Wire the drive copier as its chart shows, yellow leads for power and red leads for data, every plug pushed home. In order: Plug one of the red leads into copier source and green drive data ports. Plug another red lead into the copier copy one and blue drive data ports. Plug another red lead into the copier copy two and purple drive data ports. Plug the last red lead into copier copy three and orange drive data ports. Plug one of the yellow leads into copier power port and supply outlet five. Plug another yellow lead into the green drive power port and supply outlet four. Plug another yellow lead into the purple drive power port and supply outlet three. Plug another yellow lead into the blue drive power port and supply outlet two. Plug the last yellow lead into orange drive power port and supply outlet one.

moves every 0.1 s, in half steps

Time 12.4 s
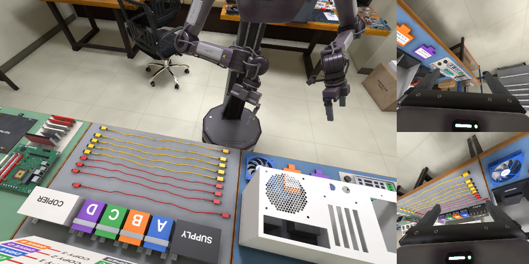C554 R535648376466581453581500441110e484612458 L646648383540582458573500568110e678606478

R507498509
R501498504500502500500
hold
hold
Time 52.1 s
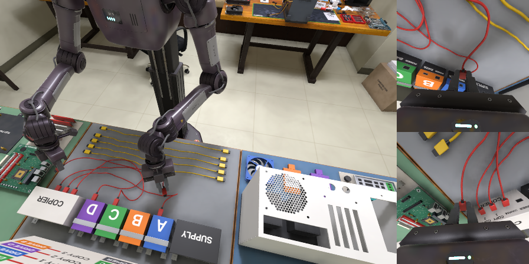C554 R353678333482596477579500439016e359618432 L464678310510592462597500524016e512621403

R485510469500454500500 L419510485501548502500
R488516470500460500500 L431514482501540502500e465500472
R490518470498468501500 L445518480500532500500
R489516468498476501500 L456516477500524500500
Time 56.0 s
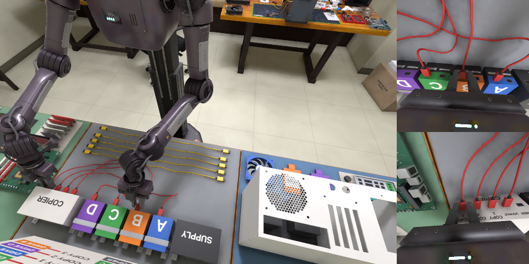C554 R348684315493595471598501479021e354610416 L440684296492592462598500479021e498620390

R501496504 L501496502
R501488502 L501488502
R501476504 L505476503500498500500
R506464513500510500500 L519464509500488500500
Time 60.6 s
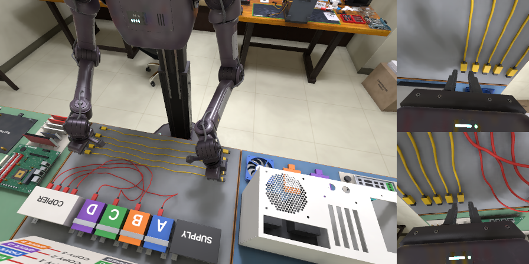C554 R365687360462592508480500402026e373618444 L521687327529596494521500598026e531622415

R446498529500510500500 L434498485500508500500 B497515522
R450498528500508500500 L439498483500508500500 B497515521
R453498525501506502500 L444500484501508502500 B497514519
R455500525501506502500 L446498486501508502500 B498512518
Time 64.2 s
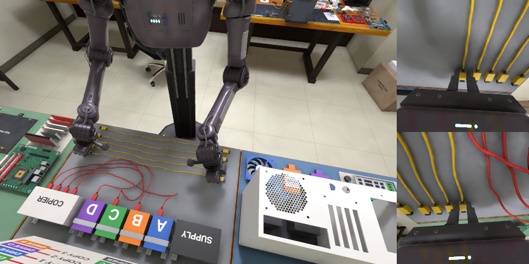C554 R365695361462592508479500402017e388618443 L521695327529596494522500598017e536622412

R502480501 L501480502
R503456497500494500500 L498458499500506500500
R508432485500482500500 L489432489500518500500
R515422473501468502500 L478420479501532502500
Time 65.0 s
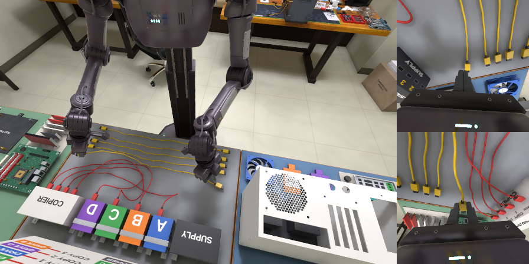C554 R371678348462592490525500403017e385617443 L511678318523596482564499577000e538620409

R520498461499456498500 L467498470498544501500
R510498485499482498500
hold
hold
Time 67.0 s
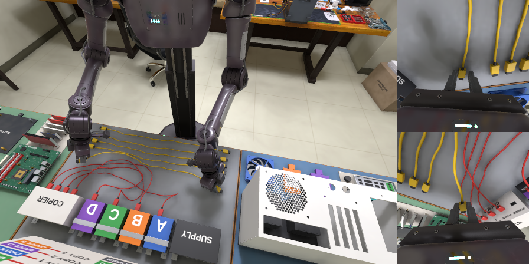C554 R374678343465592483544500410017e385617442 L518694317525596485552500586026e534621408

L501506502
hold
R502498501
hold
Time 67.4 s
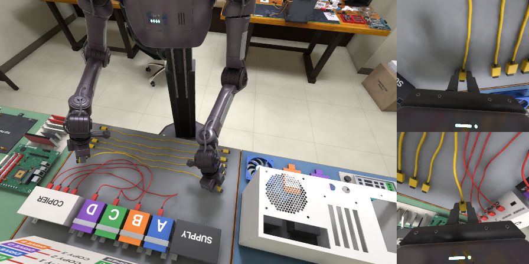C554 R374678343465592483544500410017e385617442 L518695317525596485552500585018e534621407

hold
hold
hold
R502498501500498500500 L501480502
R504498499500496500500 L498456501500504500500
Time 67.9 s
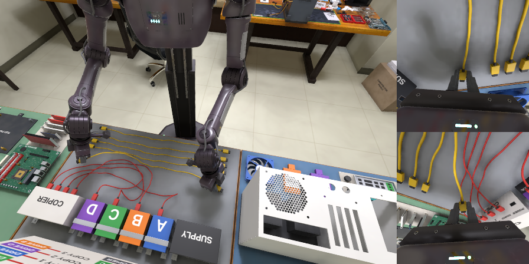C554 R374678342465592483545500411017e385617442 L518694317525596485552500585017e534621408

R506498492500488500500 L488432493500516500500
R510498483500478500500 L475420484500530500500
R515498471500468500500 L464440475500542500500
R519498464500462500500 L456470469500552500500
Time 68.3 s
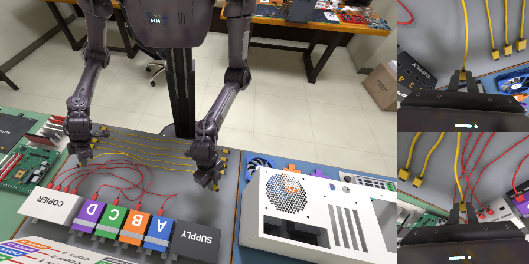C554 R376678337469592477561500421017e385617440 L511679313521596479573500569017e537620407

R519498462500460500500 L450488468500556500500
R519498464498458501500 L452496468500556500500
R519498464498458499500 L452498468501556502500
R519496464499460498500 L452498470501558502500
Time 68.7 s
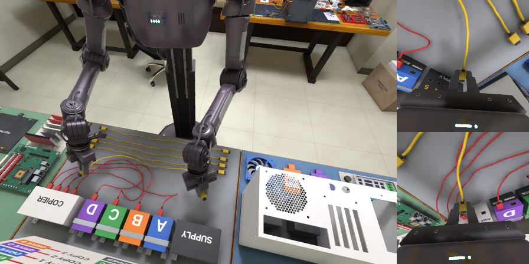C554 R380678330477592468581500441017e385618436 L501678306511596473593499537017e532619404

R520498466500462500500 L453500472498554501500
R518504468500464500500 L457504472498550501500
R514510469500468500500 L463510471500544500500
R512514468500472500500 L467516472501538502500
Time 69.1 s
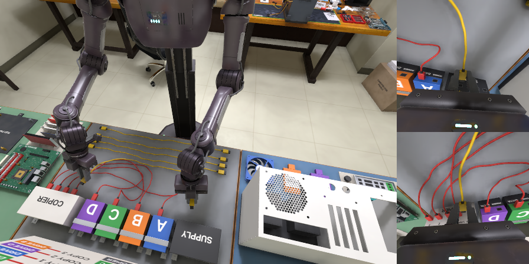C554 R383680322487592464594500465017e385618429 L491680299501596471600499499017e528617398

R507518467500478500500 L472520473501530502500
R504516468500484500500e489490460 L478518473500522500500
R503510474500488500500 L485512475498514501500
R501504481 L493506481498508501500
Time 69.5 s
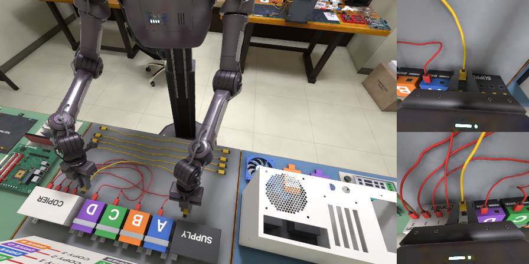C554 R384684314492592463598500478017e383616422 L486684293495596471598499481017e524612390

R501500489498498501500 L497500490
R501498496 L499496496
L502498499500500500500
L502498501
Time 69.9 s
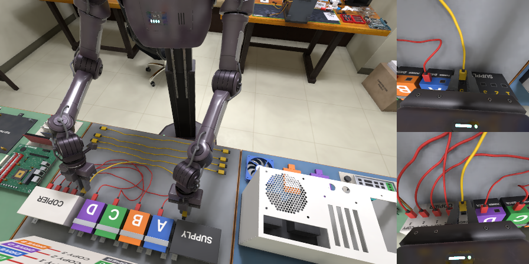C554 R384684313492592462598500479017e383616420 L485684291494596471598499479017e523611388

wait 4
L503498503
hold
L503498503
hold
hold
R501496498 L499498498
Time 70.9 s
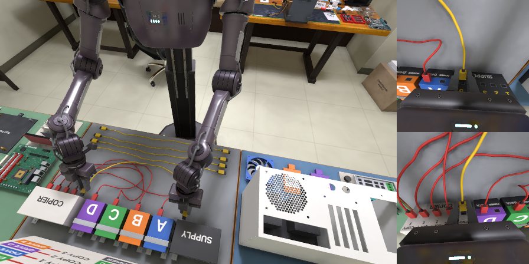C554 R384684313492592462598500479017e383616420 L485684291495596471598499479017e523611388

R500496492 L498496494
R499498490 L500496492
R499498490 L499498490
R498496486 L498498486
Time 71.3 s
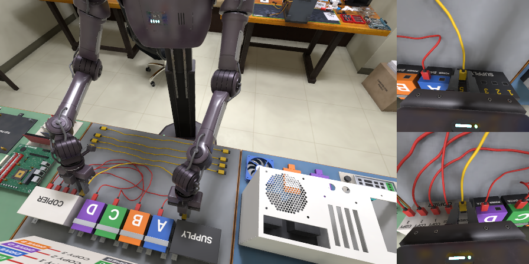C554 R383684310492592462598500479017e384616418 L485684289495596471598499479017e522609386

R497496482500500500500 L497498482
R498496478 L496498478
R497496476 L496498478
R497496476 L497498480
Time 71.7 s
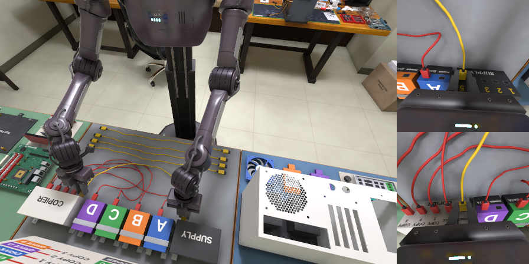C554 R383684309492593464598501479017e385615414 L484684287495596473598499479017e519605382

L497498480
hold
hold
R500496494 L501498496
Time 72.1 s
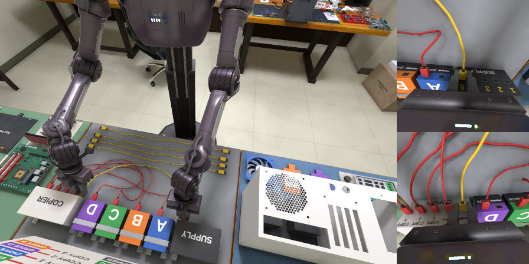C554 R383684308492593464598501480017e385615413 L484684286495596473598499479017e519604381

R502496501496500499510 L501498502496500501510
R502496501496500501505 L501498504498500501505
R502496501498500501500
hold
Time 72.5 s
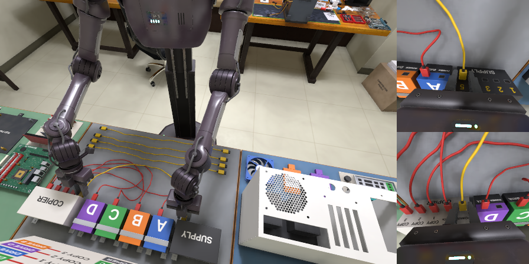C554 R383684308492592463598500479026e384615415 L484684286495596472598499480027e520607383

hold
hold
R501494504 L504496505
R501486504 L503486503
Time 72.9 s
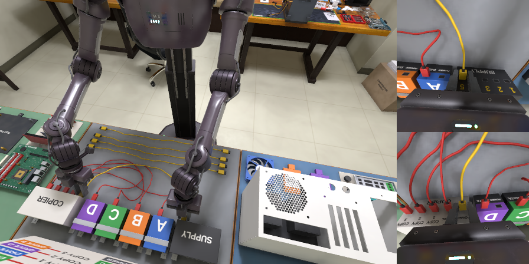C554 R383684308492592462598500480022e384615415 L484684286495596471598499479022e520607383

R501476504500502500500 L504476505
R498464515500512500500 L510462514498490501500
R494458531500522500504 L521456525500478500504
R490468555500536500500 L533466545500462500500
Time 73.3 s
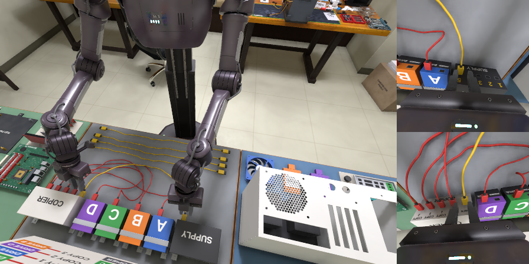C554 R381676312488592463595500468022e385617419 L487676290498596471600499491022e523611388

R484482571498550501500 L545482558500448500500
R480494578500558500500 L549494565500442500500
R479498581500560500500 L551498565500438500500
R481500580501560502500 L551502565500438500500
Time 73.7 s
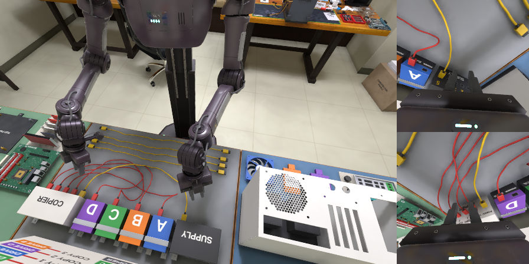C554 R377675330473592472572499431026e387619433 L498675304510596472594500535026e529618400

R481500580501560502500 L551500565500438500500
R479498581500560500500 L552500567500440500500
R479500582500560500500 L552502567500440500500
R481504580501560502500 L552506567502438499500
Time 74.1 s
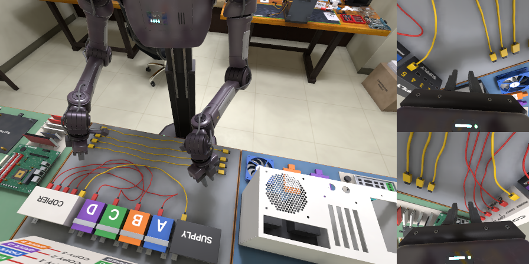C554 R372675347464592487533499406026e386617444 L509675318521596480568500574026e538620408

R481510580501558502500 L552510567502438499500
R480526578500558500500 L550526563500442500500
R481540574500554500500 L547544560500446500500
R485544560501544502500 L539548551500454500500
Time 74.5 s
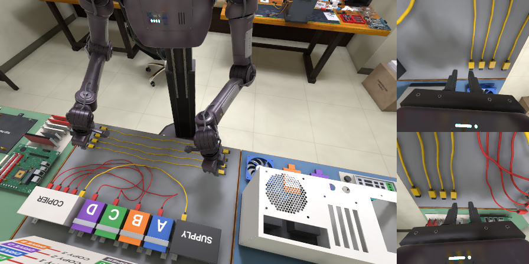C554 R368682364461592503491500400026e386616451 L519682332527596491530500595026e543621414

R489540544501532502500 L529540538499466498500
R493526527500520500500 L517526522502480499500
R499510513 L507510509500492500500
R501502504500502500500 L503502503
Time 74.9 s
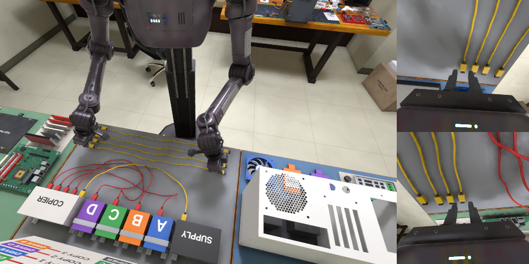C554 R367687368462592508479500402026e387616452 L522687335529596495517500598026e543622417

R501498502 L503500503500500500500
hold
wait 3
L500500500
hold
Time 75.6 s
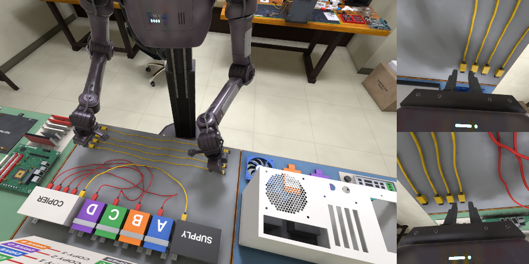C554 R367687368462592508479500402026e387616452 L522687335529596495517500598026e543622417

L500498500
hold
hold
hold
R502512501 L502512501500502500500
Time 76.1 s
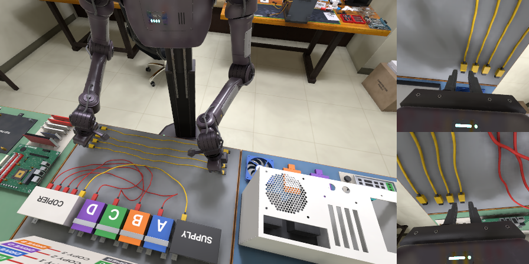C554 R366687368462592508479500402026e387616452 L522687335529596495517500598026e543622417

R502524501500498500500 L504526501500506500500
R501528502 L502532501500506500500
R501528502 L502530501e491502505
R503522503 L502522501
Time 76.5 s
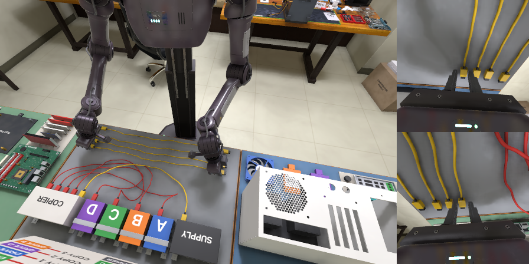C554 R367693368462592508480500402026e387616451 L522693335529596494521500598026e540622418

R503512503500500500474 L503514503500500500474
R501504504
hold
R501500502
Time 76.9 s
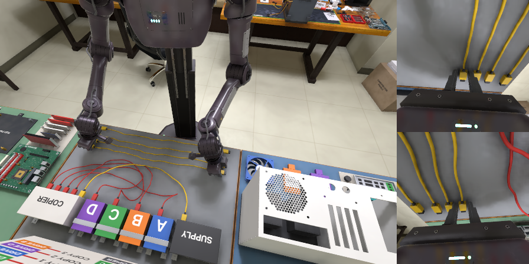C554 R367695369462592508480500402023e388616451 L523695335529596494521499598026e540622418

hold
hold
hold
hold
R504480499500498500500 L500480500498502501500
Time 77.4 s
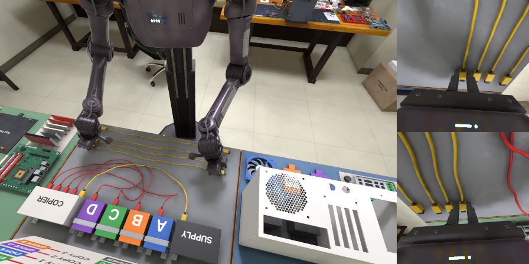C554 R367694369462592508480500402017e388616450 L523695335529596494521500598017e540622418

R509458495500494500500 L497456497498506501500
R525432479500482500500 L490432486500518500500
R547420458500468500500 L482420474502532499500
R568440438500454500500 L472440460502546499500
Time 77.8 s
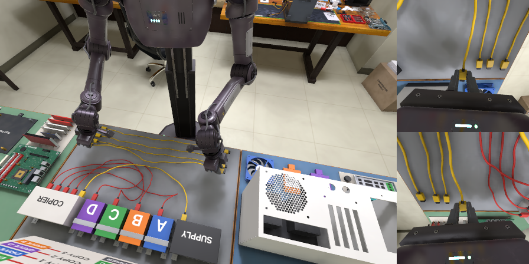C554 R374680362461592501498500400017e385615451 L519680331527596489539500592017e545621416

R581470426500444500500 L465470449500556500500
R584490421500440500500 L462490444500560500500
R585496418500440500500 L460496447500560500500
R588498420499440498500 L460498447499560502500
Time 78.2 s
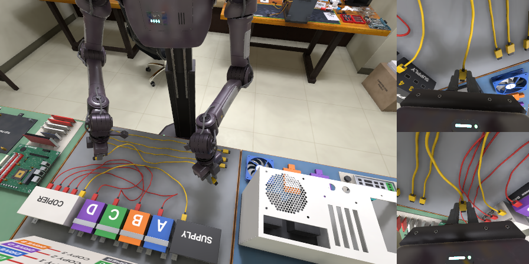C554 R392678344464592484542501409017e382616439 L510678318520596479575499566017e540621412

R588498422499438498500 L463498448499562502500
R588498422499438498500e512506432 L463498448498562501500
R586498420499440498500e518504429 L462498446500560500500
R583502423499442498500e525504433 L463502448500558500500
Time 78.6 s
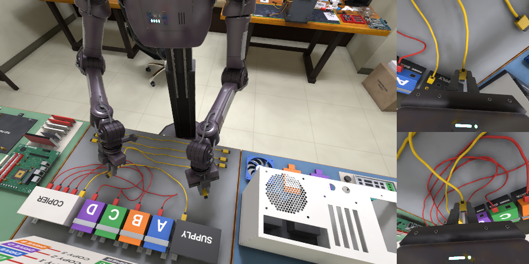C554 R411678326475592470579501438017e384617424 L502678306508596472597499524017e534620406

R580506428499444498500 L466504451500554500500
R567510436500452500500 L471510456499548502500
R556514441500460500500 L474514459499540502500
R543516447498468499500 L479520460500532500500
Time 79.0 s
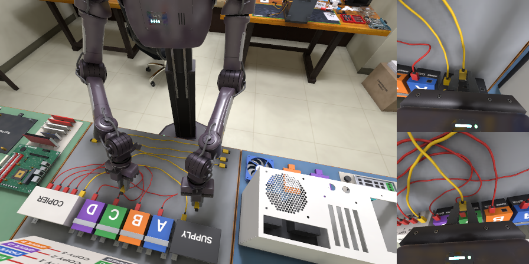C554 R425681311487592463595501469017e390617411 L495682296498596471599499490017e529617397

R530516452498476499500 L481518462500524500500
R519512462499484498500 L488512470500516500500
R510506475500492500500 L492504479498508501500
R503500487500496500500 L497500490
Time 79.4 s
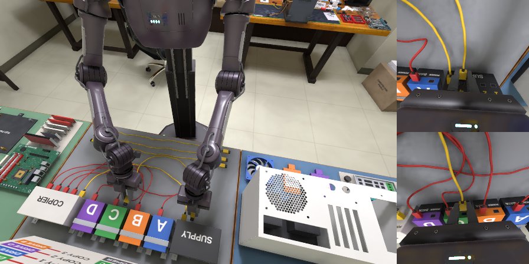C554 R429684303491592462598500479017e393615403 L492684289494596471598500479017e526612389

R501498496 L499498496
L500498500500500500500
hold
L503498503
hold
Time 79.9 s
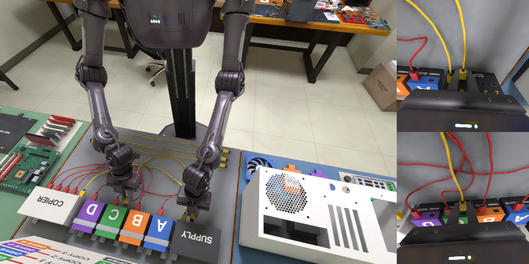C554 R428684303492592462598500480017e394615402 L492684289494596471598499479017e525611388

hold
R499496498 L501496498
R498496494 L500496494
R497498490 L497496490
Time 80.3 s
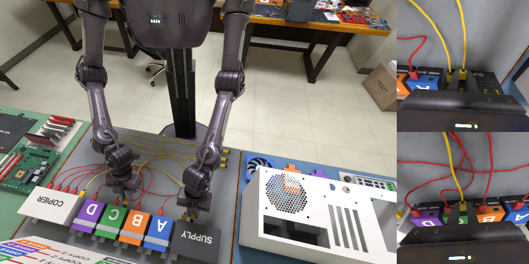C554 R428684301492592462598500479017e394614401 L492684288494596471598499479017e525610387

R497500490 L497498490
R498498486 L498498486
R496498478 L497498480
R496498476 L496498476
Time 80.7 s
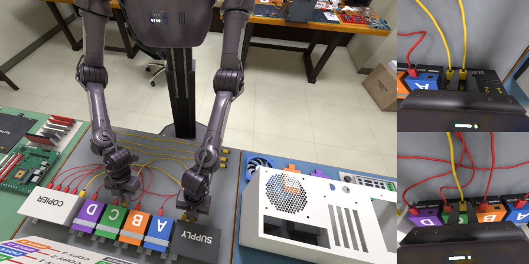C554 R428684300492593463598501480017e396614399 L492684286495596472598499479017e523607383

R495498474 L496498476
hold
R496500478
hold
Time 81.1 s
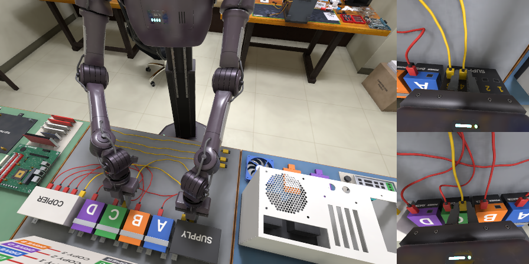C554 R427684299492593464598501480017e397613397 L491684284495596472598499479017e522604380

L498498486
hold
hold
R500498492 L500498494
R500498500496502499510 L500498500496500501510
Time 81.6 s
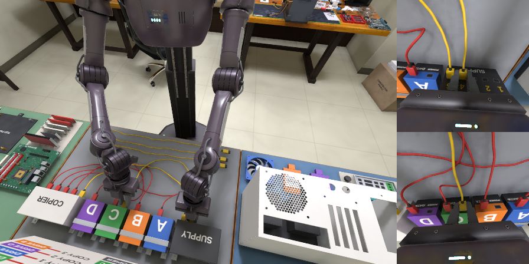C554 R427684299492593463598501480017e396613397 L491684284495596472598499479017e522605381

R501498502496502499505 L501498502498500501505
R501498502
hold
hold
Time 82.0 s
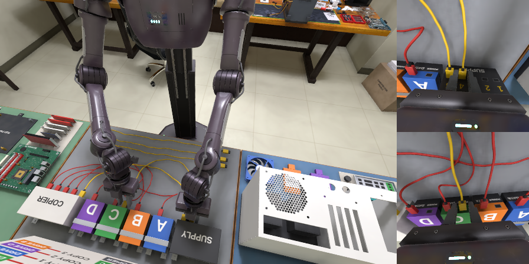C554 R427684298492592462598500479022e395614399 L491684284494596472598500479022e523606382

hold
R501496504 L502496506
R501488504 L502486506
R497476505 L504476507
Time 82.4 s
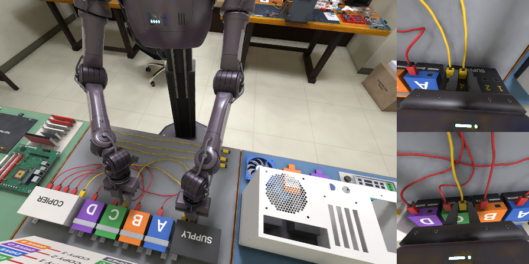C554 R427683298492592462598500479022e395614399 L491683284494596472598499479022e523607383

R487464520500510500500 L509462516498490501500
R471458539500522500504 L517454531500478500504
R452468567500538500500 L527466553500462500500
R433482589500550500500 L538482569500450500500
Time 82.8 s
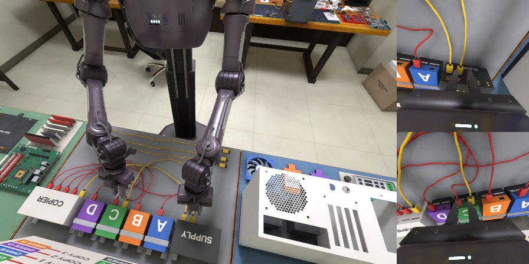C554 R423676304488592463595500468022e392617408 L494676289498596471600500491022e527614392

R426494601500556500500 L542494578500444500500
R423498604501560502500 L545498579500440500500
R420500603501562502500 L545502579500440500500
R420502603500560500500 L544502577500440500500
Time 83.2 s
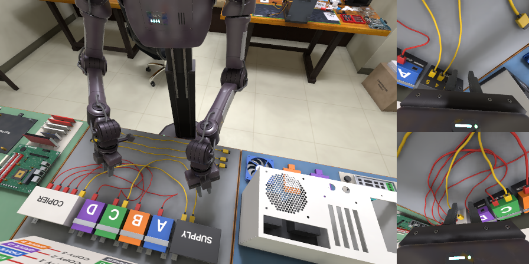C554 R404674329471592473568500427026e385618427 L504674308511595472592500539026e534620406

R423502604500560500500 L545502579502440499500
R423500604501560502500 L545502581502440499500
R423504604502560501500 L545506579500440500500
R423512604502560499500 L544512577500442500500
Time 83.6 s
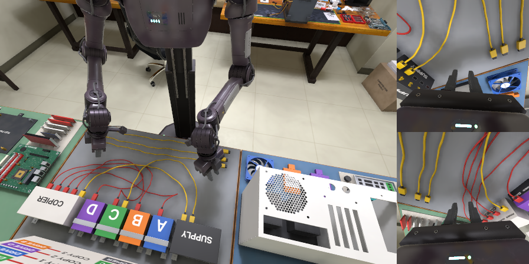C554 R387675352463592489529500404026e382615445 L514675325522596480565501576026e543621415

R424528602500560500500 L544528577502442499500
R429542596501556502500 L541542574502446499500
R441546579501544502500 L533546559500456500500
R458540557501532502500 L524542543499468498500
